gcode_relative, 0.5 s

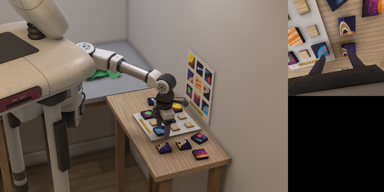R 649 -83 59, 0 2 -100, -38 -93 -1, 69. Camera -448 -1127 1126, 59 62 -51, 73 -68 2

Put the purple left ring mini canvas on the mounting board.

G91 G1 X-23.3 Y-29.7 Z-12.6 A-0.3 B-0.2 C-1.4 S69.1
